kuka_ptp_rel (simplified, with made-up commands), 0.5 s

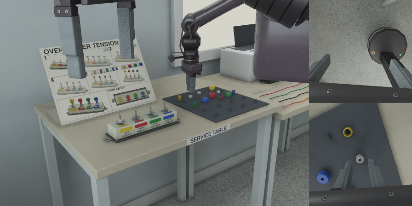R joints 94 65 -124 75 -61 9 60, 471 -493 894, 0 0 -100, 67 -74 0, 29. L joints 28 137 -11 131 -77 46 120, 286 392 1221, 0 0 -100, 0 -100 0, 110. Torso joints 809. Base. Camera 37 742 1308, 42 -84 -34, -90 -43 -3

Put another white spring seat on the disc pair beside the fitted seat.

R: PTP_REL {A1 -0.01, A2 0.01, A3 0.11, A4 0.33, A5 -0.05, A6 -0.19, A7 0.27}
